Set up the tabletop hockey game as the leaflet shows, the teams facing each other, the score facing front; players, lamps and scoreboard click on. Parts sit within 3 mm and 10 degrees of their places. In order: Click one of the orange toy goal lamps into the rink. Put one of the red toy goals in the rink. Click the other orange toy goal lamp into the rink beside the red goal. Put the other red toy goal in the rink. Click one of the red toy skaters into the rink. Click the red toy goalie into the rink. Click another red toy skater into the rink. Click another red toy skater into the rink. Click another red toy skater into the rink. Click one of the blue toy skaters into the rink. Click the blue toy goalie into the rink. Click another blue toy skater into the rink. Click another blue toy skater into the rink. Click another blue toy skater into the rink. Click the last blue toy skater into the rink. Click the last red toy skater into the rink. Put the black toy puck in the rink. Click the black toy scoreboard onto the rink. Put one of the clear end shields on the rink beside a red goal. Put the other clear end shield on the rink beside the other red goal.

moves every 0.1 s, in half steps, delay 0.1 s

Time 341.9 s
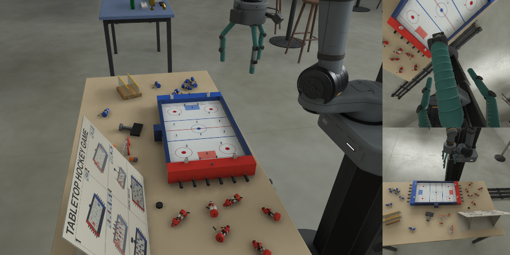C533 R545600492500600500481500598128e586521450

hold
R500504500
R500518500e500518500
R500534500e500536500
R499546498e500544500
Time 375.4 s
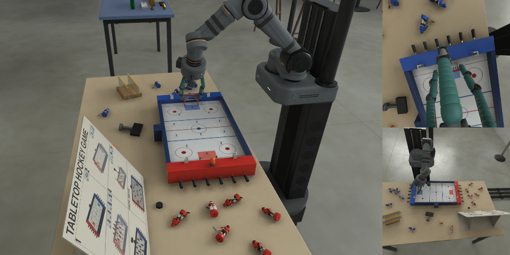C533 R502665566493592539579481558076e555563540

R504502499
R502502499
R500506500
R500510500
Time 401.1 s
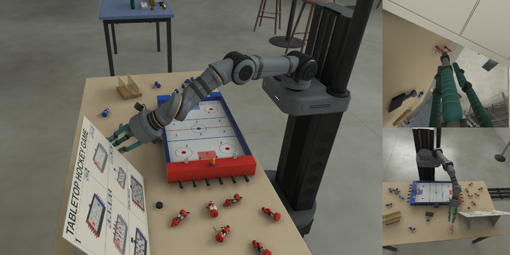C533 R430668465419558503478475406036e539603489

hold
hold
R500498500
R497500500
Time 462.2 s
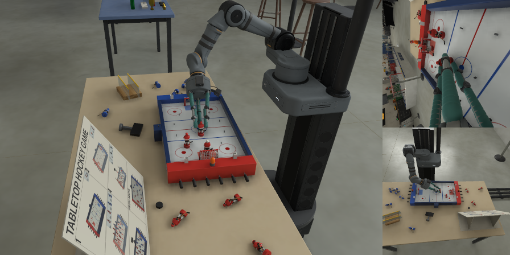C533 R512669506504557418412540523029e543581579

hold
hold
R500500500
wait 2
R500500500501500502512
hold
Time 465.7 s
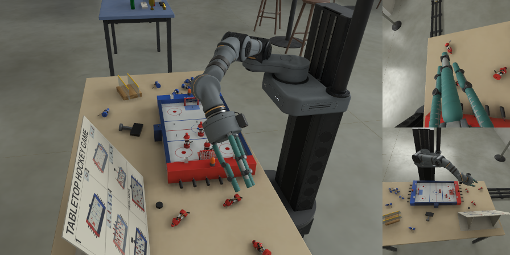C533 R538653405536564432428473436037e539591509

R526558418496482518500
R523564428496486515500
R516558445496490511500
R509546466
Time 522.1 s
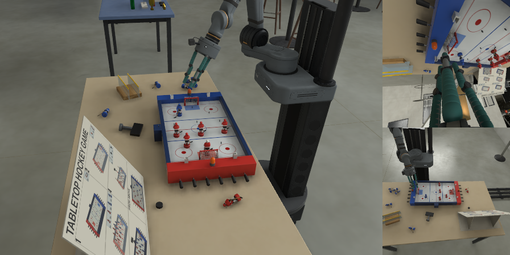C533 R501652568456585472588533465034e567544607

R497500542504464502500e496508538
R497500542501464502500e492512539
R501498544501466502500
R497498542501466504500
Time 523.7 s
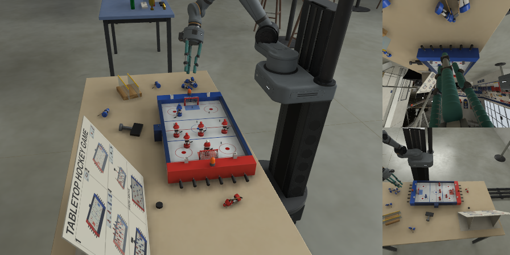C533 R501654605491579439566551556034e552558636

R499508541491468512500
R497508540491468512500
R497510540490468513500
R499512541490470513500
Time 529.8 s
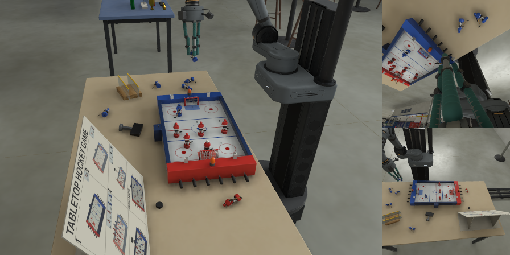C533 R505630600503598480479521596029e561549620

R501492432534506512500
R503498430534506509500
R503504430534506512500
R501510432535506513500
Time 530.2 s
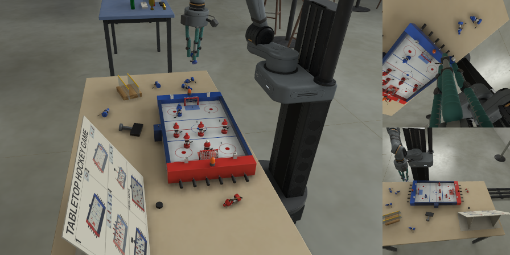C533 R505628585495600506483493598029e561547607

R502516433534506512500
R502522433534506512500
R503530438534506512500
R503536440535506513500
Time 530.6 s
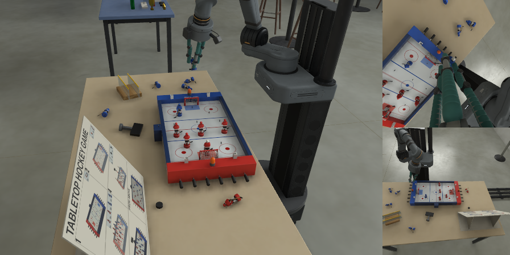C533 R505631570487594533489466593029e554550588

R503542445535506513500
R503548450534506512500e474560386
R502556456533506510500
R503562460527504510500
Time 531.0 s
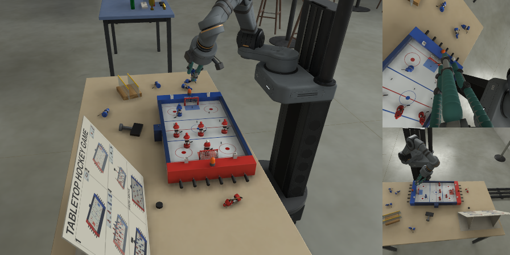C533 R505640558482580557497441581029e546560563

R500574467520502507500
R501582474512502506500
R501576484504500502500
R501562492
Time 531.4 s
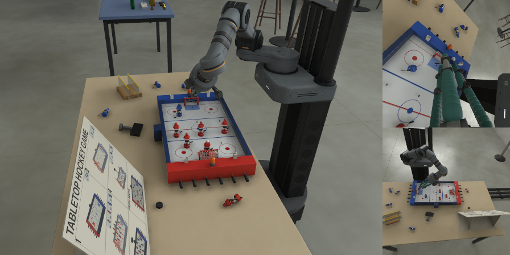C533 R505656551480567571504428569029e542575543

R500540497
R500520500
R500508500
hold
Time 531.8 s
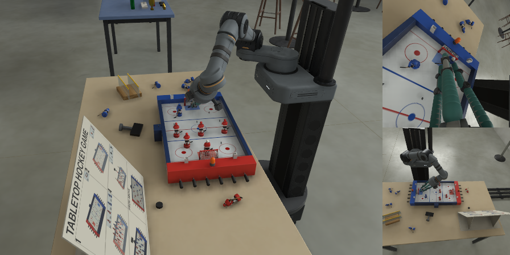C533 R505665550480567571503428569029e541581540

hold
hold
R499500498501500502500
R496500495
R495500496503500500500
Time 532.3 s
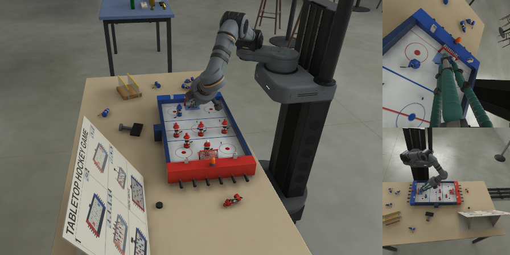C533 R505666549480567571503428569029e541582540

R497502500
R500504500
R500508500
R500510500500500500490
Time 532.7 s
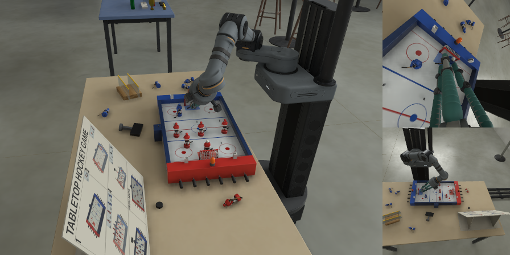C533 R504666549480567572503427568029e540583539

R500510500
R500508500
R500506500
R500506500
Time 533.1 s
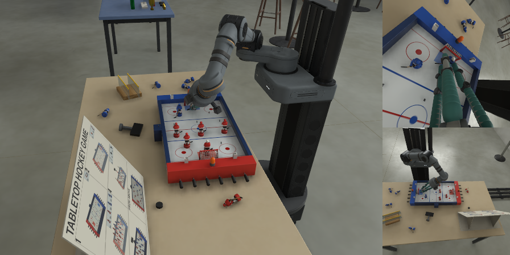C533 R504668549480566572503427568029e540584539

R500508500
R500510500
R500510500
R500512500
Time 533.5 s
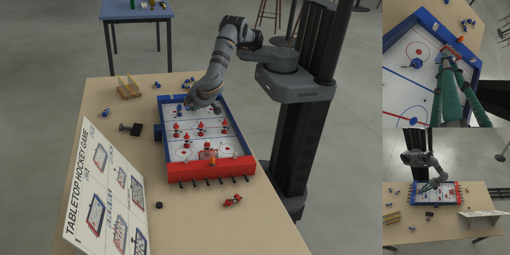C533 R504669549479566572504427568029e540585538

R499502498500500500500
R499502498499500498500
hold
hold
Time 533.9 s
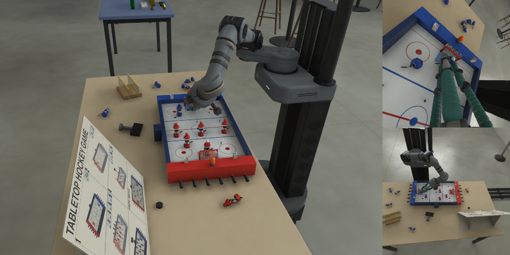C533 R504669549479566573504426568029e540585538

hold
hold
R500500497497498500505
R500498497
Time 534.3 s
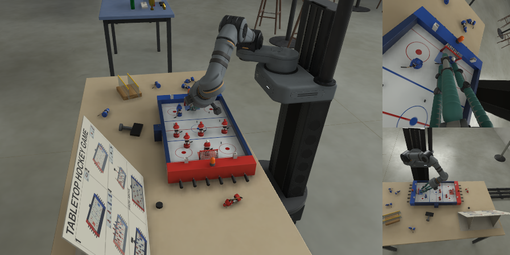C533 R504669549479566572504427568029e540585538

R500498497499500498500
hold
hold
hold
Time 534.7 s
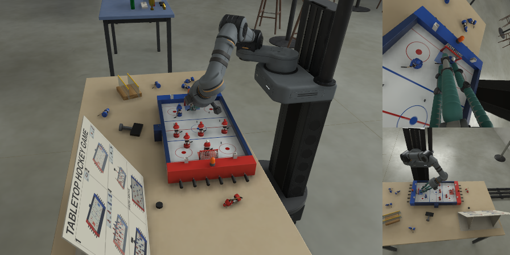C533 R504669549479567572503427569029e540584539

hold
hold
R500500500500500500500
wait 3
R500500500500500500511
hold
hold
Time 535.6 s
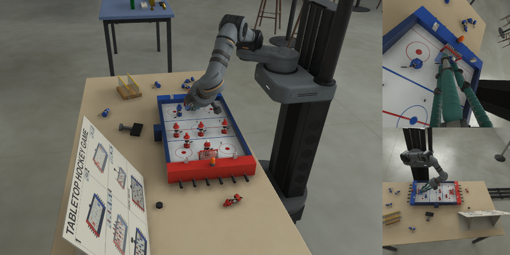C533 R504669549480567572503427569030e540584539

hold
R502494493
R507476482
R508454477499500496500
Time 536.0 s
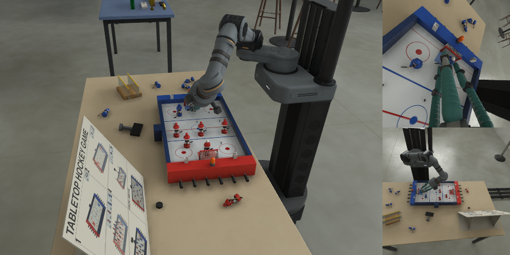C533 R504668549480567572503427569040e540584539

R505436486500502490500
R500428507500504483500
R493430538498506477500
R487440562498506474500
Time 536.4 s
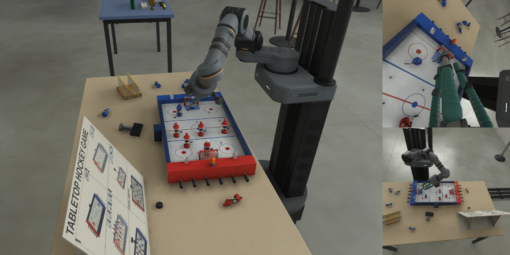C533 R505655546485569571499428570040e540576540

R481454582498506471500
R479468588498508471500
R477482592500508473500
R478490597500506473500
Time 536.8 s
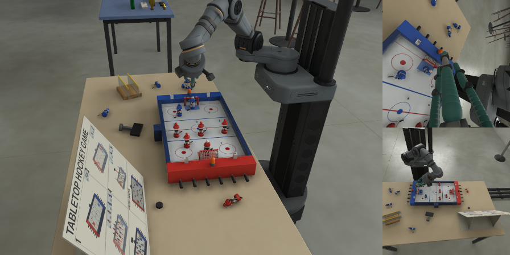C533 R502645562503573568488432573040e534567554

R479498598500506473500
R479504598498506474500
R481512597497506472500e456518558
R482518596497506472500
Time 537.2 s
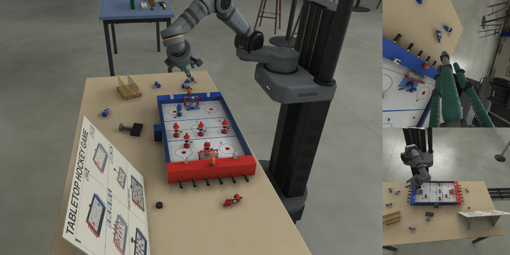C533 R498644584522572566478438575040e525566567

R484522595498508474500
R487528592498506474500
R490536590498504474500
R493546588498506474500
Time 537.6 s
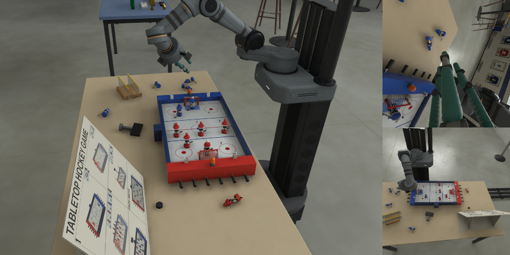C533 R496649605540567562470446579040e515572579

R497554582498506474500
R503560573496504475500
R507564562498502481500
R511562547499502488500
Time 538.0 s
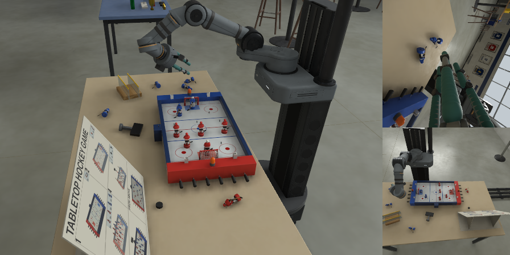C533 R496660623556559557463456582040e504585589

R510548530498500494500
R505530516499500498500
R502512506
hold
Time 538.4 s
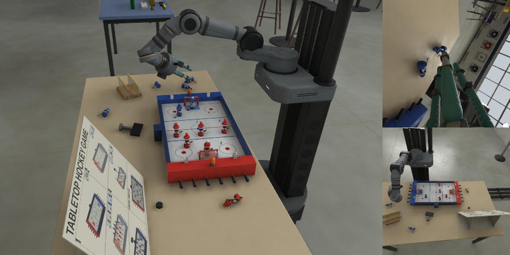C533 R499671631561556556461459583040e500594594

hold
hold
R498506511
R498514524501498502500
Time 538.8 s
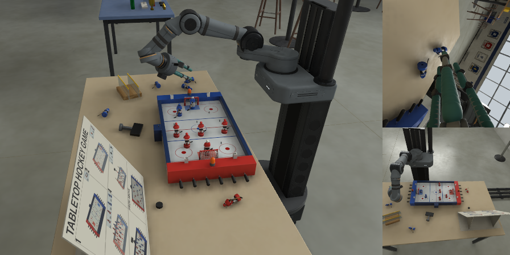C533 R499671631561556556462459583040e500593594

R500522527
R504526522
R506526515e501518514
R510524510e501518512
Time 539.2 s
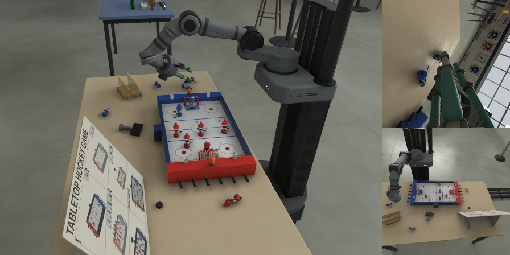C533 R499675636560556557461458582040e500596597

R508516507
R505510504500498500483
R502504503
hold
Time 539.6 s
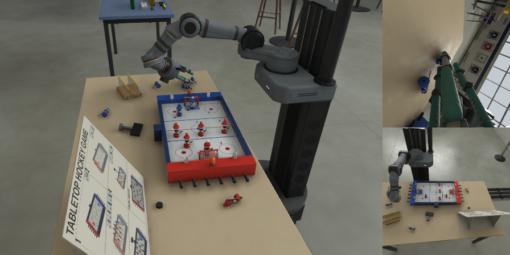C533 R501679638560556557460458582039e500598598

hold
R500500500
hold
hold
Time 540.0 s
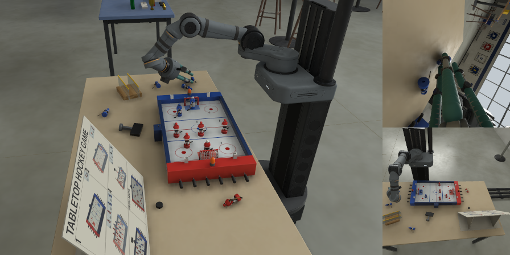C533 R501679638560556558460458582032e500598598

hold
R500498500
R500484500
R500470500
R500468500
R501474502
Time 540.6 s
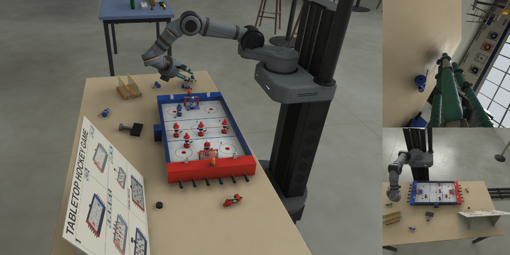C533 R501676638559556558460458582032e501595599

R500486500
hold
hold
R500500500
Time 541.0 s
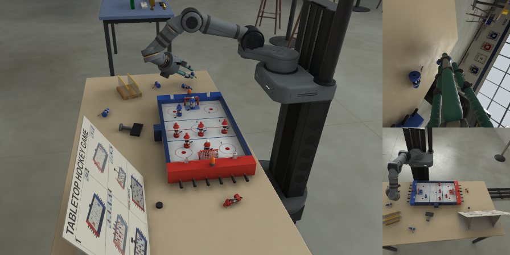C533 R501673638560556558460458582032e502593599

R502494499
R502466489499502506500
R503436478498506511500
R507426462497510520500
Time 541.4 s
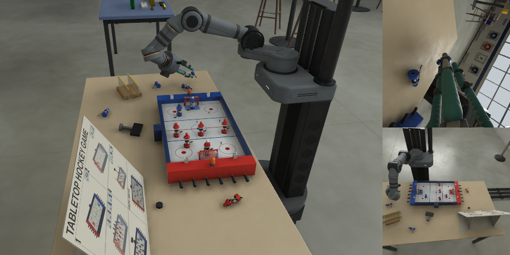C533 R501670637559557557461458582032e503590598

R508430451496512525500
R508438441496514528500
R511446434496516531500
R512456426494516532500
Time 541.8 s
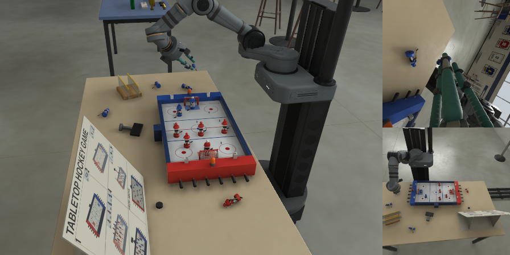C533 R502654627551569552476454585032e514572596

R513462420494516532500e563452490
R511468419494514532500e563460490
R512474416494514532500
R512478413494516532500
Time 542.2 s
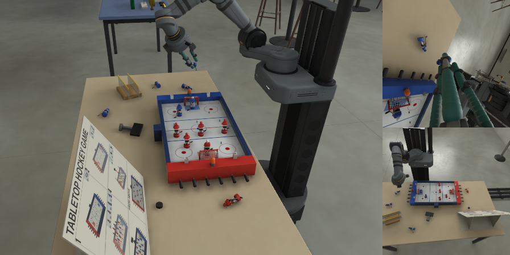C533 R504645610537582545498453588032e528561593

R512482413494516532500
R512486413494514535500
R512490413494514535500
R512492413493516533500
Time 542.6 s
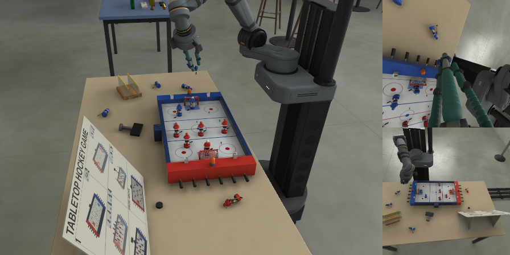C533 R506641591518590539520457588032e540554589

R511496412493516533500
R511500412494514532500
R512502413495514534500
R512504413494514535500
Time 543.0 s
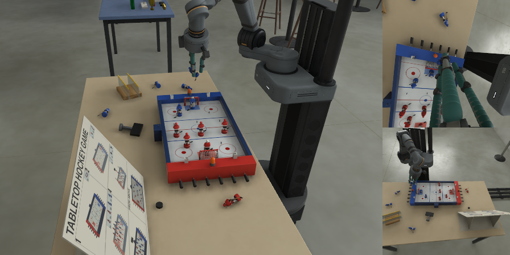C533 R508640571499594535539468586032e548551584

R512508413493514533500
R511512414493514533500
R511516414494514535500
R509522416494514535500e519528436
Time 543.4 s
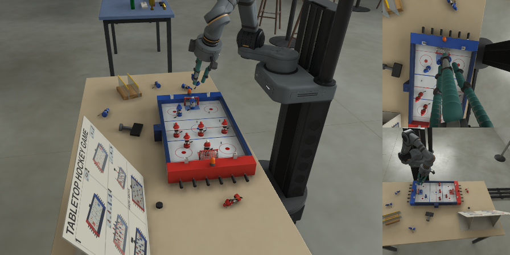C533 R509642552478592534555483582032e553552574

R510528417494514535500e520536430
R509534423494514535500e521542424
R509542428493514533500e522548426
R507554437494512529500
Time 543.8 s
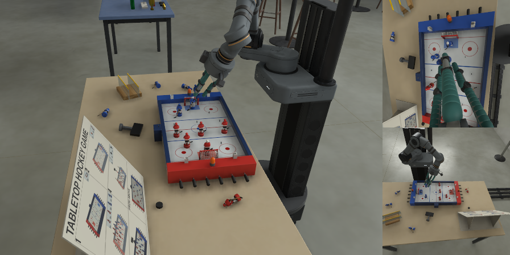C533 R511648534458584535565501576032e557559558

R509562448495508524500
R505562464496506515500
R502554479498502507500
R500538493
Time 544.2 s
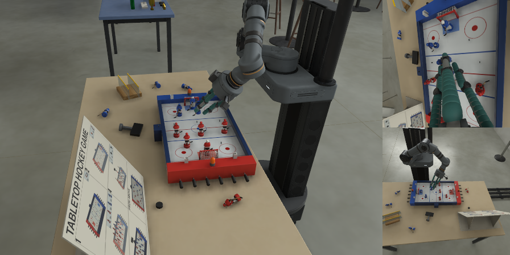C533 R512661522446576537570515570032e560571543

R502520499
hold
R500502500
hold
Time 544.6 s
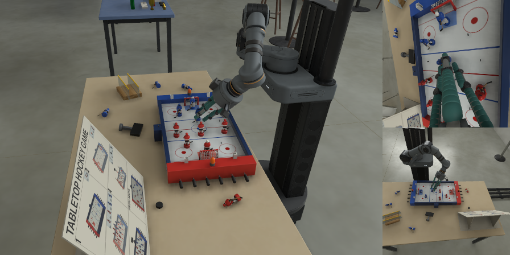C533 R512666521446576536569516570032e560574541

R498500501
hold
hold
R498500501
R496502501
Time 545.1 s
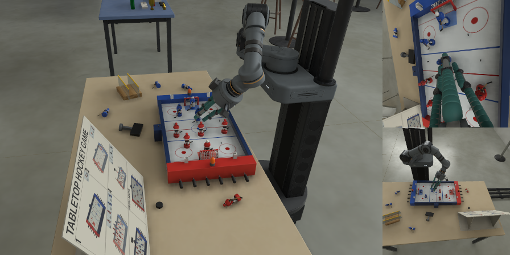C533 R512666521446576536569516570032e560574541

R494504499501500502500
R497504500
R502506499
R502508499
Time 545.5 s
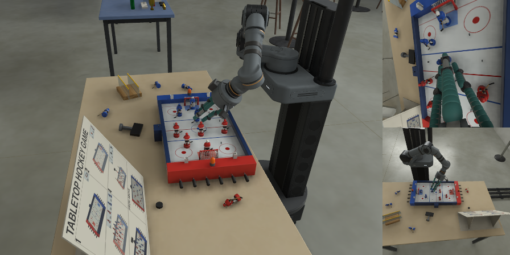C533 R511667521445575537569516570032e559575540

R500510500
R499510498
R500510500
R500508500
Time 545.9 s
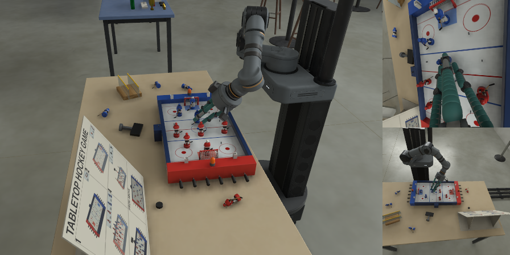C533 R511669521445575537569516570031e559576539

R500506500
R500508500
R498510501
R498512501
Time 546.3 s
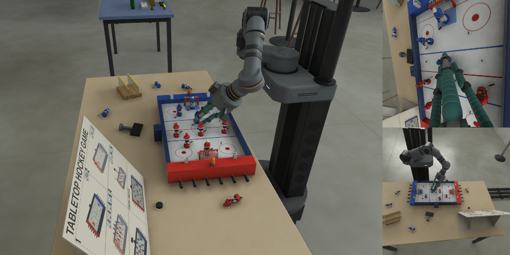C533 R512670521445575537569516571031e559577539

R500514503
R500516503
R498500501
hold
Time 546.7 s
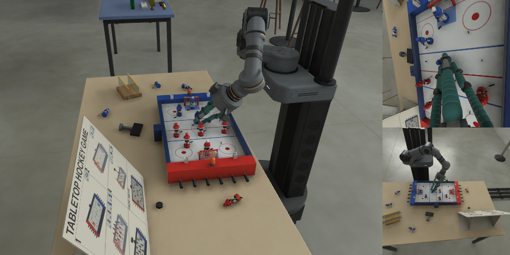C533 R512670521444575536569517571031e560577539

hold
hold
hold
hold
R498498504
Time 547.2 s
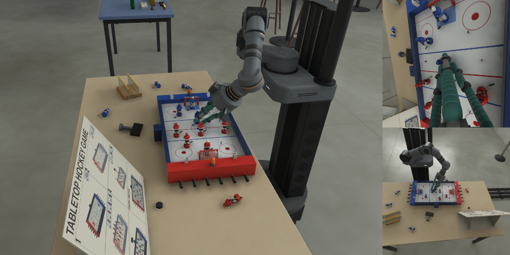C533 R512670521445576536569517570030e559577540

R498496504
hold
hold
R500500500500500500500
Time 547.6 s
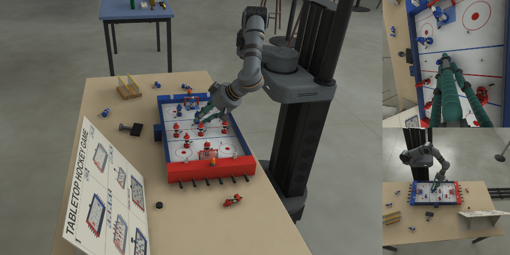C533 R512670521445576535569517570030e559576540

hold
hold
hold
R500500500503500500512
hold
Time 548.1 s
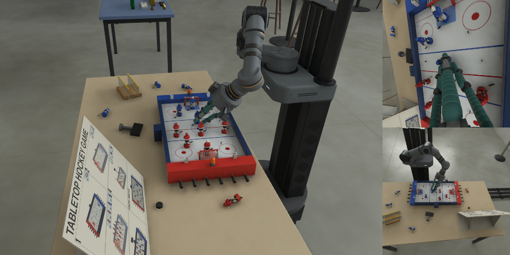C533 R512670521445576535569517570030e559576540

hold
R500500500500500500500
hold
hold
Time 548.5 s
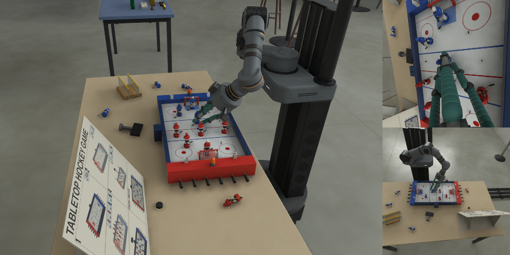C533 R512670521445576535569517571042e559576540

R504494499
R514476495504500499500
R520460493506498498494
R514452499508492497500
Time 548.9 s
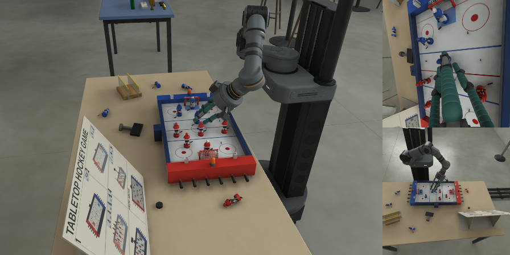C533 R513668521446576536569516571043e560575540

R504452515511486494500
R489456528515480494500
R477462540518476491500
R472468546520472490500
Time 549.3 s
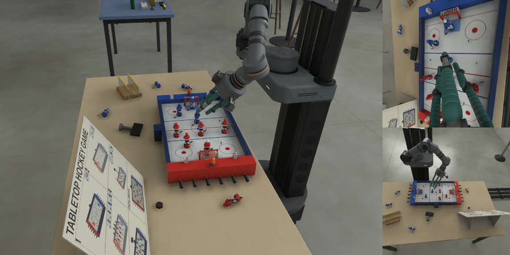C533 R514657523445575536561507579038e561568544

R469474551520472490500
R465480554521472492500
R463486553520474493500
R463488553518474491500
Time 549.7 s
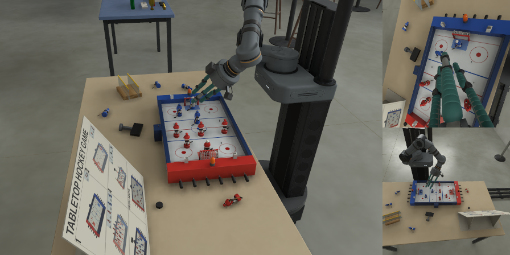C533 R508652534443574535543491590038e559561554

R464490555520472490500
R462492556521472492500
R461494555521474492500
R461496555521474492500
